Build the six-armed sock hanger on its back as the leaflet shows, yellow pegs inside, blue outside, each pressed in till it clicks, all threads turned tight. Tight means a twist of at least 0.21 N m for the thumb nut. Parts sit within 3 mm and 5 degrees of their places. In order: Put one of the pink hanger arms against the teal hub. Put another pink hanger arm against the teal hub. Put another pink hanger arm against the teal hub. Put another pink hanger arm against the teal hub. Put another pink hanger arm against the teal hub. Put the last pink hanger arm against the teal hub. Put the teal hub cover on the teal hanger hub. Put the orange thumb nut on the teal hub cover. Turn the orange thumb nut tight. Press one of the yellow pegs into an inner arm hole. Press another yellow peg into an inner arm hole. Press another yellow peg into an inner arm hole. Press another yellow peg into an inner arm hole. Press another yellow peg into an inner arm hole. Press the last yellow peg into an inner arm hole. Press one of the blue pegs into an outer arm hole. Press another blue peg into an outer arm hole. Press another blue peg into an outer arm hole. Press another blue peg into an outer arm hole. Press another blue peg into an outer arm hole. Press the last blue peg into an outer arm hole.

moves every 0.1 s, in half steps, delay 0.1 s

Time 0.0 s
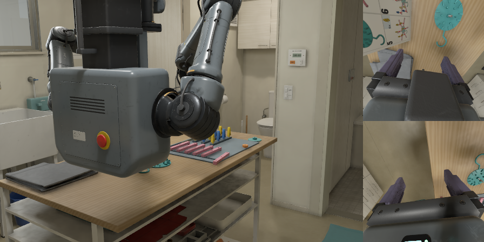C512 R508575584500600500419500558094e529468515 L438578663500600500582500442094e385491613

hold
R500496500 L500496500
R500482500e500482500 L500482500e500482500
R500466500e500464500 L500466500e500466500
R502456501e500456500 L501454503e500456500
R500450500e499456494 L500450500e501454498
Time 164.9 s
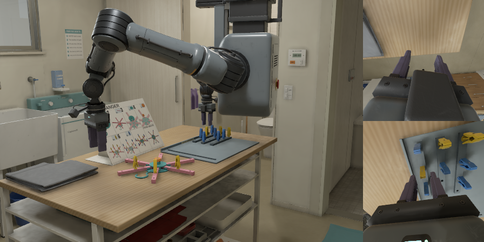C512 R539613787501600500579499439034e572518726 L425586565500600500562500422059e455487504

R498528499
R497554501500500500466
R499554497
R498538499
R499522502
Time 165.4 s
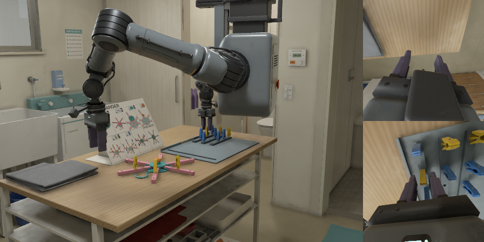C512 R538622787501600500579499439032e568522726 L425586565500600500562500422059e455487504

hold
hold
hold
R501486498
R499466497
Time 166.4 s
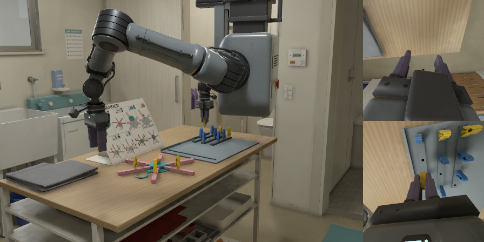C512 R533604779500600500585500447014e579515726 L426586565501600500562500422059e455487504

R442482417498468499500
R441500414497466501500
R440508413499466502500
R440510413500466500500
R438508412500466500500
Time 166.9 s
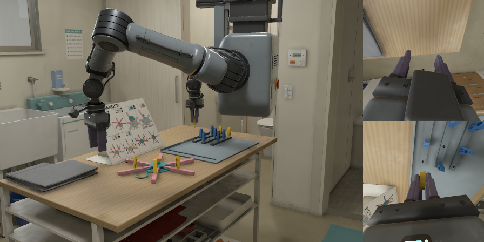C512 R516603756500600501597500477014e579515726 L425586565501600500562500422059e455487504

R439508415499466502500
R440508413497466501500
R440508413498466499500
R439508415500466500500e447488497
R439510415499466502500
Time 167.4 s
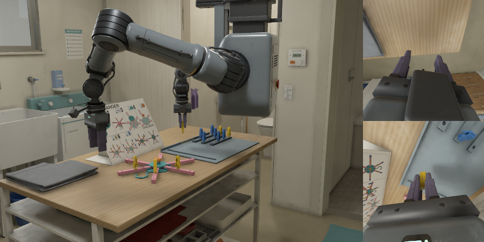C512 R500605734501600500600499507014e570514726 L425586565500600500562500422059e455487504

R440508416499468502500
R440508413500468500500
R441508414500466500500
R440508413498466499500
R440508416498466499500e420492472
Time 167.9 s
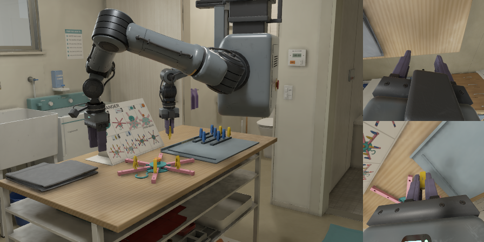C512 R483608711500600500592500539014e552512723 L425586565500600500562500422059e455487504

R440508416499466502500
R439508415499466502500
R440508413500468500500
R440508413500468500500
R440508413500466500500
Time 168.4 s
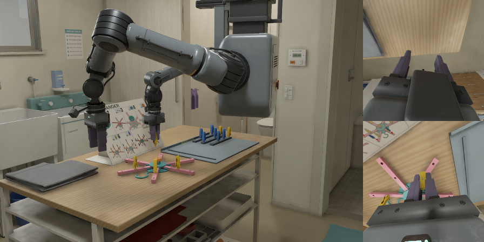C512 R464610684500600500573500568014e525512711 L425586565500600500562500422059e455487504

R440510416500466500500e425498439
R445520424499470502500
R455530437499476502500
R475536462500484500500
R490530486
